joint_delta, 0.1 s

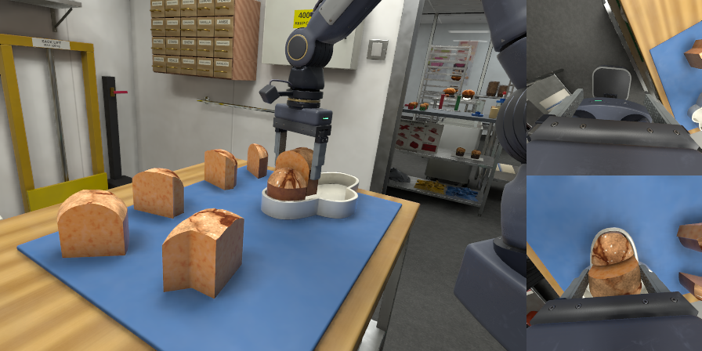R joints 36 12 -31 108 -3 43 -83, 210 -546 98, 0 0 -100, 32 -95 0, 88. L joints -49 21 -4 90 -13 83 48, 349 -9 317, 0 0 -100, 0 -100 0, 110. Torso joints 541. Base. Camera 534 0 281, -40 -86 -31, -92 39 7

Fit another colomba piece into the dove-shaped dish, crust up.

R514527506505519469485498 B500500500
